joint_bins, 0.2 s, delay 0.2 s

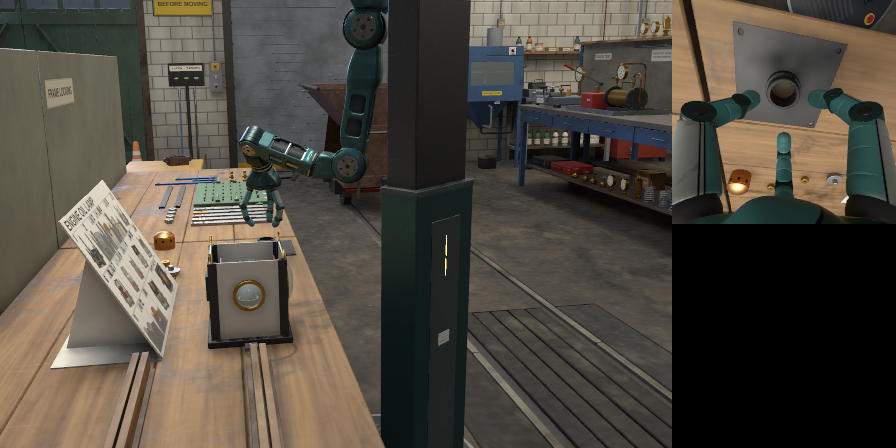R joints -34 1 109 -42 -107 -102, 364 109 87, -1 0 -100, -54 84 0, 60, tips 0 -38 153, 33 19 152, -33 19 152. Torso joints 786. Base. Camera -1067 1308 517, 67 -70 -23, -72 -69 -1

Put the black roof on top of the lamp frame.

128 127 115 129 138 137 104 128 128 128 128 128 128 128 128 128 128 128 128 128
